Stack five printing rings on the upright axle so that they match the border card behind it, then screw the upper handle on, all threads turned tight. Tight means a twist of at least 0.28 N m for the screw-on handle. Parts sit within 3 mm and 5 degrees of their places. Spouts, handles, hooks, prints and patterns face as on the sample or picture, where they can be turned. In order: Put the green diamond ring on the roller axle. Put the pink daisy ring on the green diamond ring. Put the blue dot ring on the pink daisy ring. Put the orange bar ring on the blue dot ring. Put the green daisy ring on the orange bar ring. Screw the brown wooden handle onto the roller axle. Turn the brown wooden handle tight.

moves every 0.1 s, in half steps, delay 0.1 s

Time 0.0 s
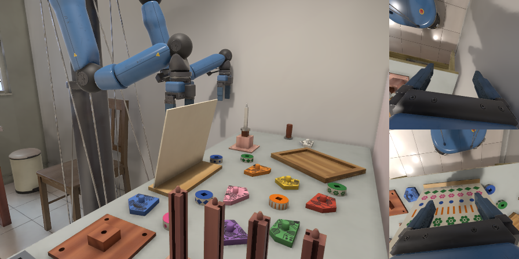C513 R491542442500600500549500587094e417507461 L544541598500600500549500587094e473505568

hold
R496500497500504500500 L497502495500498500500
R492502493500508500496 L496506487501492502495
R481504485501516502500 L494510470502484504500
R471506476501526502496 L489516450503476505496
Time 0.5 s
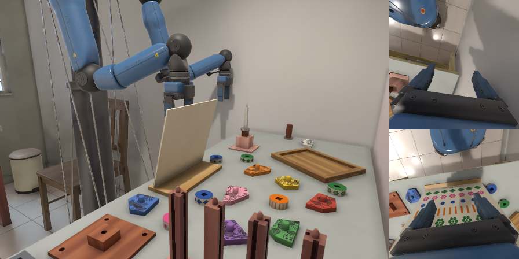C513 R490542441500600500553500585090e417507461 L544543596499600500545500589089e473506568

R464508471501532502500 L485522436503470507500
R459508466501536502497 L482526431502466508496
R459508466503538501500 L484526430502466508500
R459508466503538501496 L483526428502466508496
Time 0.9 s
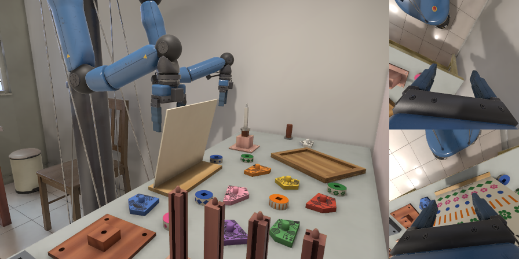C513 R482544435499600501573500569083e412507461 L540548582493600502523500597081e469507564

R459510466501536502500 L485524427500464509500
R460508468501536502497 L485524427500464509500
R462508467501536502500 L485522427499464507500
R461508466501536502497 L485520427497464508495
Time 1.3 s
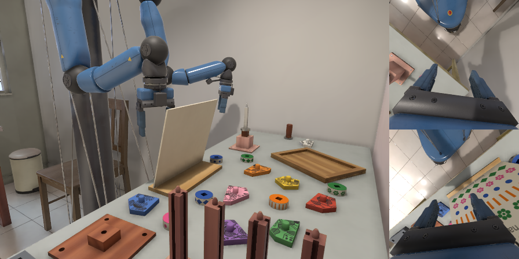C513 R473546427498600504589500546076e407508462 L537553565486599500496499600077e466507561

R463508465503538501500 L485518427497464508500
R463508465503538501500 L487516426497466508500
R466508461503536501500 L487514426495466509500
R469506459503536501497 L488514426495464509500
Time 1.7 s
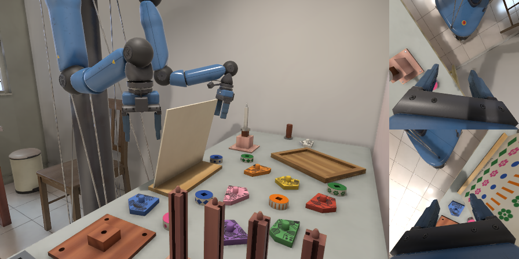C513 R465548419499600506598500518073e404508462 L534557549481598494469500595072e465507559

R474504455505536502500 L488512426495464509500
R480502450507536501500 L488510426495464507500
R486500443509536500500 L490508425495464507500
R491500435509536500500 L488508424495464507500
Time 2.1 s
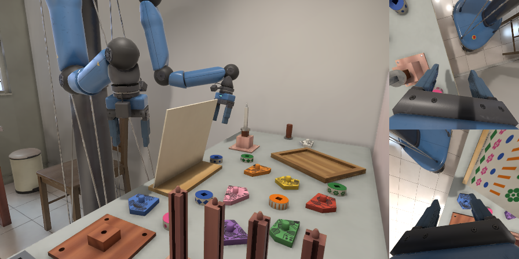C513 R459548409501599511600500490070e405508460 L531560533478596485445500583072e466507557

R495500434510536497500 L490508425494464505500
R494498432510536497500 L490506425492464506500
R494498432509534496500 L490506425492464506500
R494498432509534496500 L494506427492466506500
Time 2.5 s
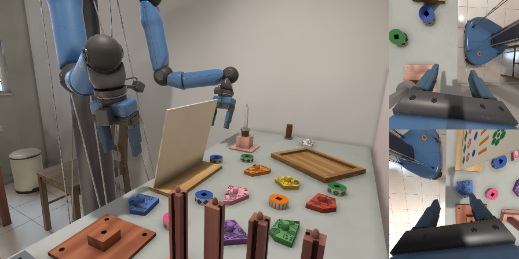C513 R458548394507598518593500463070e410506450 L529562515478594475424500565072e466507555

R495498429509536496500 L499506429491466504500
R496498428508536494500 L502506430491464504500
R496500428508536494500 L507508432491464504500
R496498428508536494500 L513508436490464503500
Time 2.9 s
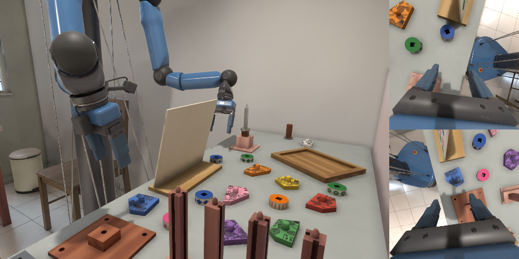C513 R457548378517596522579500439070e413503438 L529563499483592464409499543072e466507554

R495498431507534492500 L518508440490464503500
R496498433505532493500 L524508444490466503500
R499498447504526494500 L532510447489466501500
R499498465502516495500 L539512452491464500500
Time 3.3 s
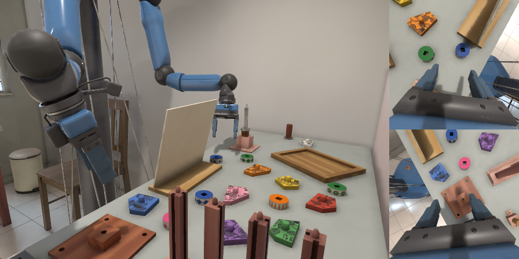C513 R456548363527594522562501421070e414498426 L533565486492588454401499517072e468507551

R498498483501508497500 L545512456491464500500
R499498494 L554510460488466499500
L557512466490468498500
L556512468490468498500
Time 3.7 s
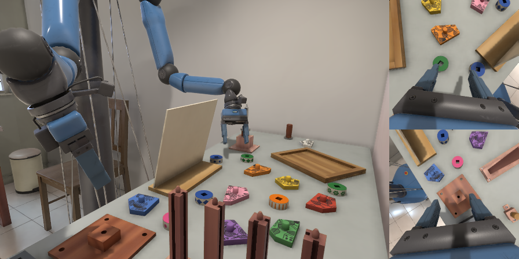C513 R456548359530593521557500418070e413497423 L544568476505585447400499490072e472505548

L545510474492474497500
L530506483495484498500
L514502493497492499500
L504500498499496498500
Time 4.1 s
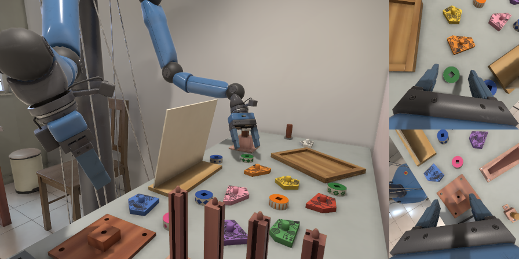C513 R456548359530593521557500418070e413497423 L553570471514582444403499474072e477504544

hold
hold
hold
hold
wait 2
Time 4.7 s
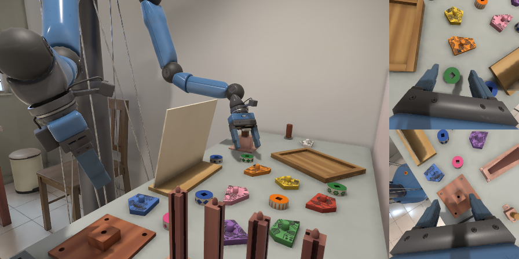C513 R456548359530593521557500418070e413497423 L553570471516582445404500473072e477504544

L501510502500500500497
L501522502
L503534501
L503542501502500499500
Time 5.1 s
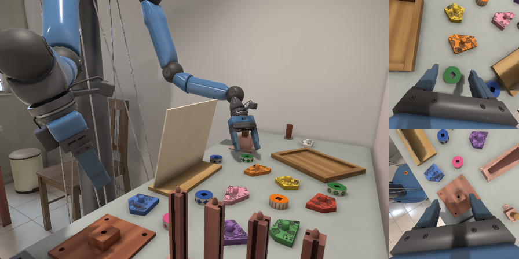C513 R456548360530593521557500418070e413497423 L553574471516582444404500473069e478503544

L500536500502500499492
L498526501
L500512500
hold
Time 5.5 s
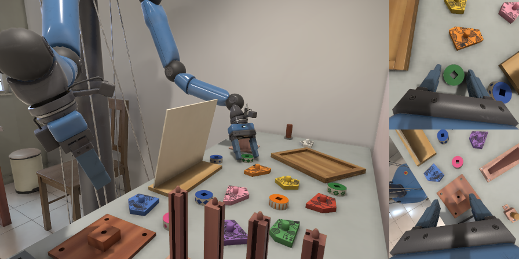C513 R456548359530593521557500418070e413497423 L553581471516582445404500473061e481502542

hold
L501500502500500500460
L500500500500500500460
L500500500500500500460
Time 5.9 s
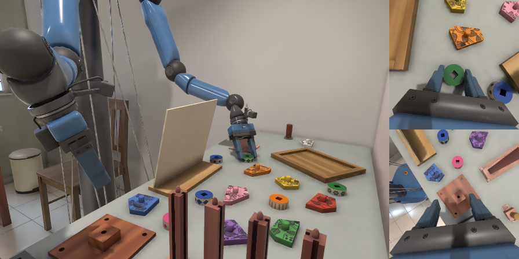C513 R456548359530593521557500418070e413497423 L553581471516582445404500473047e481502542

L500500500500500500490
L500500500500500500490
L500500500500500500490
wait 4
L498488501
L501474502
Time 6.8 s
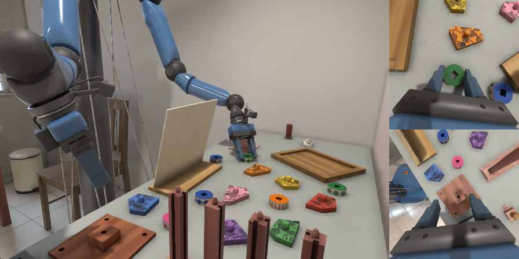C513 R456548359530593521557500418070e413497423 L553581471516582445404500473046e481502542

L503450501500502500500
L506428499500506500500
L512416501500514500500
L515410504499518503500
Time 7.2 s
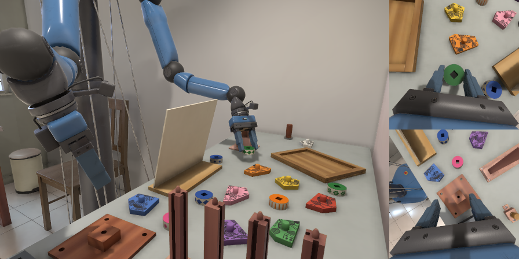C513 R456548359530593521557500418070e413497423 L554571471515582445403501475046e479503544

L517408516499514503500
L515412531500508500500
L512416543
L508422554500500500500
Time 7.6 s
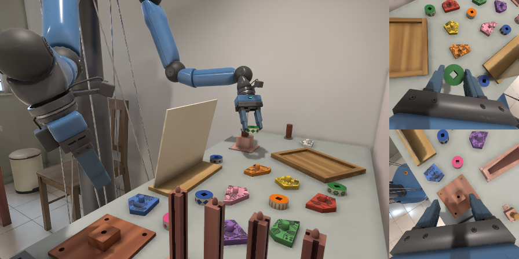C513 R456548359530593521557500418070e413497423 L557551475509582444401500485046e481503545

L508428563500498500500
L506434568500496500500
L504440573
L504450578
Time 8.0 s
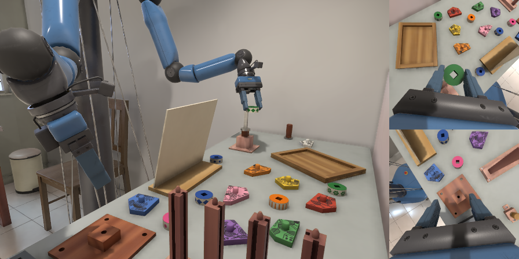C513 R456548360530593521557500418070e413497423 L559535488510582444401501483046e480503549

L503470579501506502500
L498490574501510502500
L498500556500508500500
L497504535500506500500
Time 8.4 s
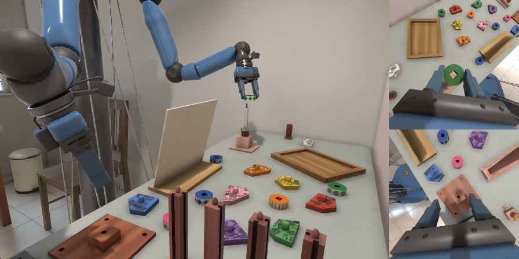C513 R456548359530593521557500418070e413497423 L559527505508582444401500487046e480504554

L498502514500504500500
hold
L500500500
L500500500
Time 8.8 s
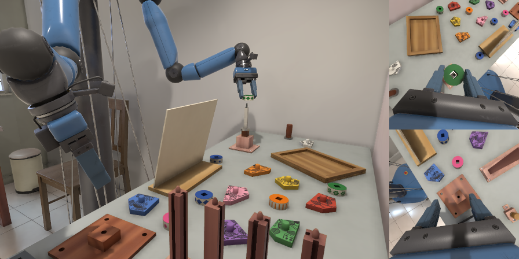C513 R456548360530593521557500418070e413497423 L559528510506582443401500490046e480504555

hold
hold
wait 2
L497510499
L495520498
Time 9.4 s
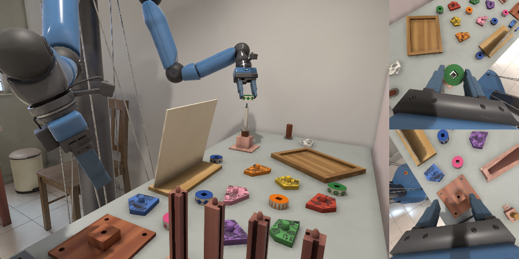C513 R456548360530593521557500418070e413497423 L559528510506582443401500490046e480504555

L495524498
L497526499
L498528501
L498528501
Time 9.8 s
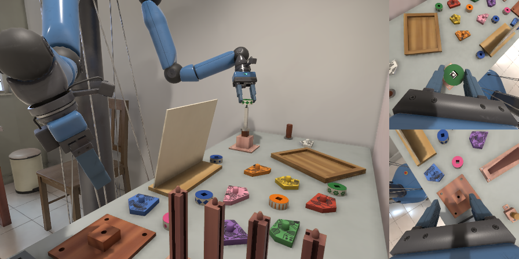C513 R456548359530593521557500418070e413497423 L558533510506582443401500490046e478505555

L500534500
L500544500
L500554500
L500562500
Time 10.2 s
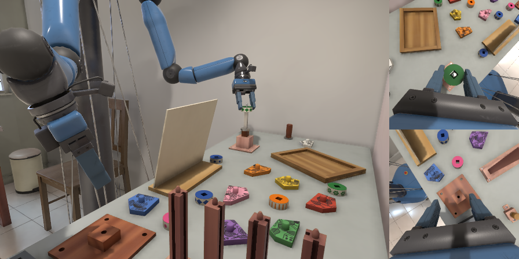C513 R456548359530593521557500418070e413497423 L558541509506582443401500490046e477505556

L498564501
L499560503
L501546502
L500530500
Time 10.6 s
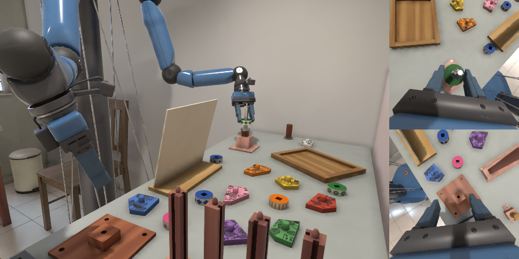C513 R456548359530593521557500418070e413497423 L558555510506582443401500490046e476505556

L500514500
hold
L498504501
hold
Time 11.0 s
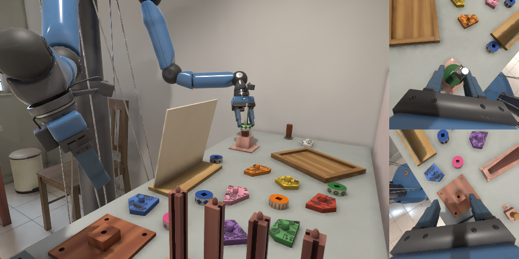C513 R456548359530593521557500418070e413497423 L558559510506582443401500490046e476505556

L498504501501500502523
hold
hold
hold
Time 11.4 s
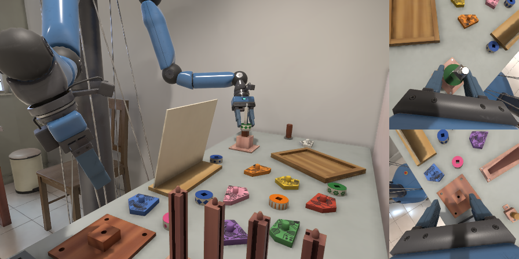C513 R456548359530593521557500418070e413497423 L558559510506582443401500490055e476505556

hold
hold
hold
L500488509
L501478520
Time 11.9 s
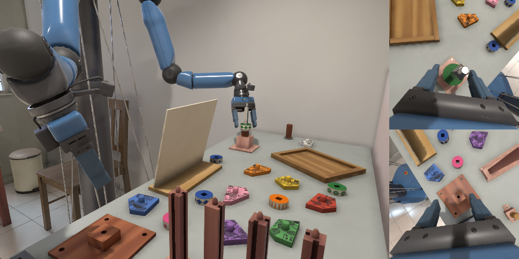C513 R456548359530593521557500418070e413497423 L558559510506582443401500490069e476505556

L502486537500504500500
L504500554500506500500
L510522571500508500500
L513544582500512500500
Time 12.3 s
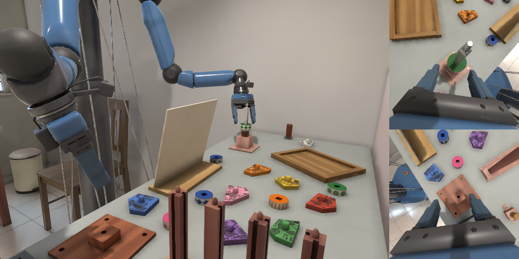C513 R456548359530593521557500418070e413497423 L559557519504582443400500493069e476505558

L516552583500512500500
L513548578500510500500
L510534557500508500500
L506520535502506499500
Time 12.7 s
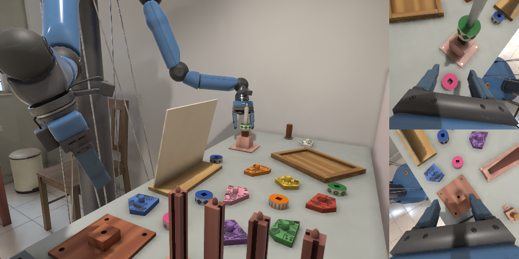C513 R456548360530593521557500418070e413497423 L562568537499581442400500501069e484503562

L502510517
hold
hold
hold
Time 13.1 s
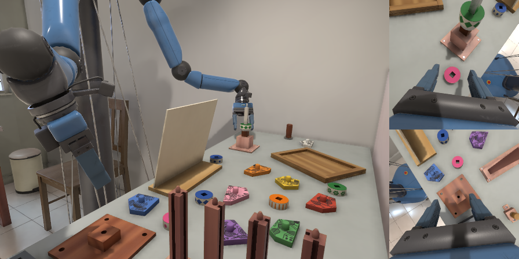C513 R456548359530593521557500418070e413497423 L562570540498582443400500503069e487502564

hold
hold
hold
L500510500
L501522497
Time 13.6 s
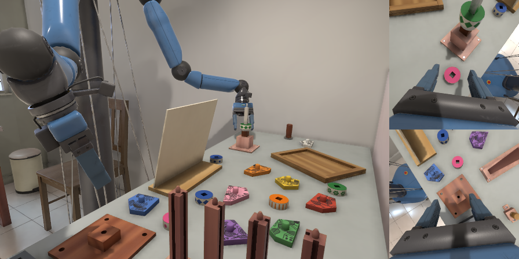C513 R456548360530593521557500418070e413497423 L562570540498582443400500503069e486502564

L501534497
L502542499500500500492
L500538500
L498526501
